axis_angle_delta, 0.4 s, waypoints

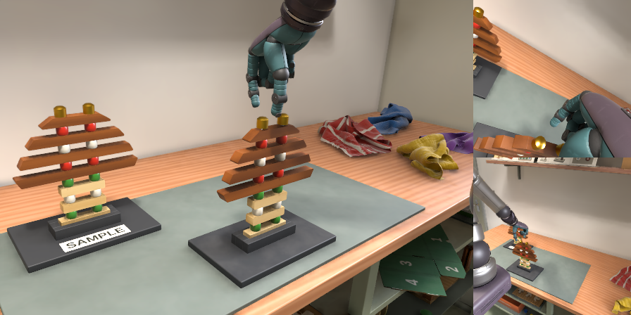R 464 108 270, 0 1 -100, 96 -26 -1, 32, tips 14 14 124, 15 79 125, 7 44 74, -10 40 66, -21 39 59. Base. Camera 29 537 394, 71 -62 -33, -64 -77 4

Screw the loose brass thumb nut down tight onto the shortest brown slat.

position: -4.3 0.0 7.1; gripper: 3.2; thumb: 0.0 0.0 0.0; index: 0.0 0.0 0.0; middle: 0.0 0.0 -0.1; ring: 0.0 0.0 0.0; little: 0.1 0.0 0.0
base: 0.0 0.0 0.0
